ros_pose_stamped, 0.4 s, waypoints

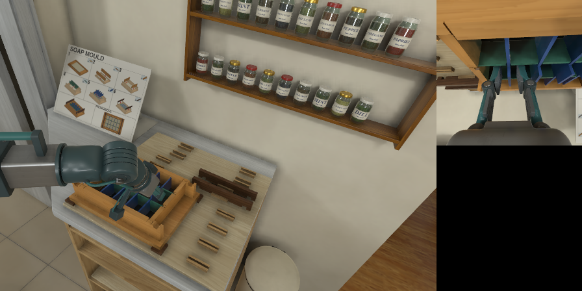R 537 -452 83, 49 0 -87, 1 100 0, 26. Camera 142 -755 639, 76 26 -60, 42 -90 13
pose: {position: {x: 0.5374, y: -0.4523, z: 0.0832}, orientation: {x: 0.004, y: 0.967, z: 0.001, w: 0.254}}
gripper: {position: 0.0260}

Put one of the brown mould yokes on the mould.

pose: {position: {x: 0.5502, y: -0.4623, z: 0.1152}, orientation: {x: 0.050, y: 0.966, z: -0.011, w: 0.253}}
gripper: {position: 0.0340}
